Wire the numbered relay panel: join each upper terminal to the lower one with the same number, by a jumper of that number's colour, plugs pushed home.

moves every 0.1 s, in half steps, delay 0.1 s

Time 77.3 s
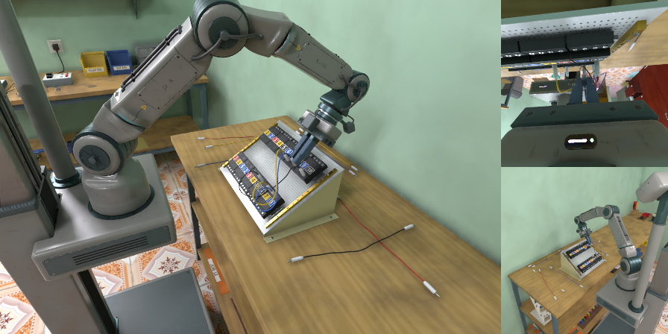C533 R531601410445580475542501409007e487518399

hold
R504506503
R506512504499498503500
R507512505
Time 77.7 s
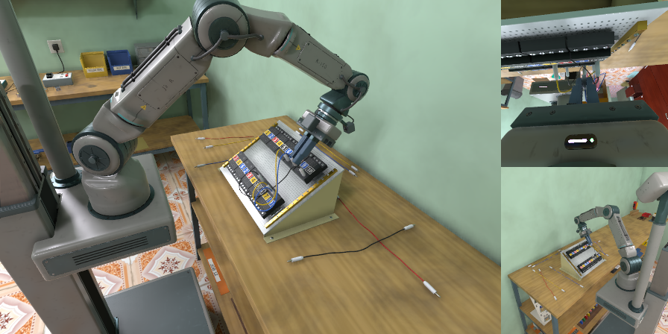C533 R531602410445580475542501409007e487518399

R506510504
R505508502
R508510503
R509514504
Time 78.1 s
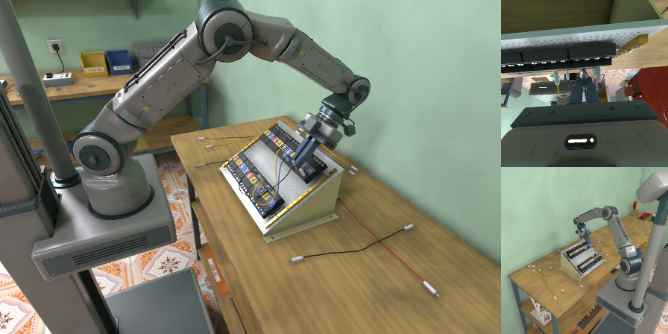C533 R532604411444579474543501410007e489520399

R512520505
R513522507
R513522507
R510518506501500497500
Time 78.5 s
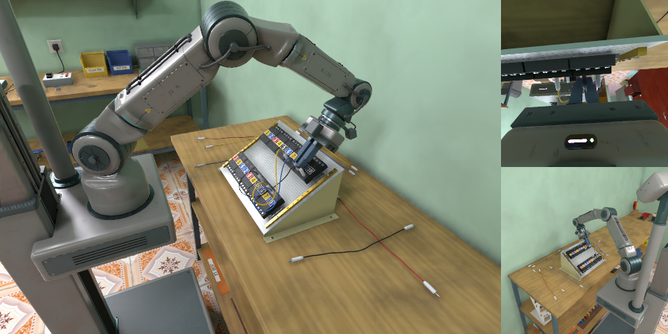C533 R534606411443578474543500410007e492523400

R509516504
hold
hold
R504506503
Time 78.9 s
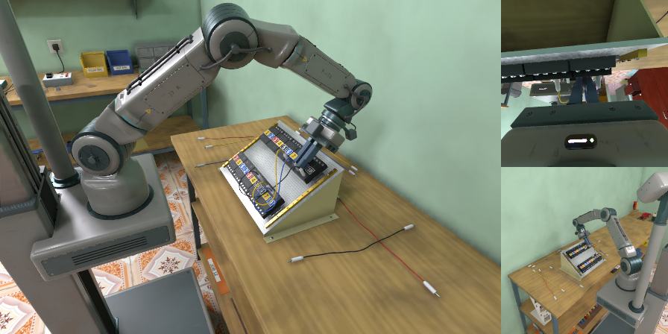C533 R534606411443578473543500410007e492524401

R500498500
R497496499
hold
hold
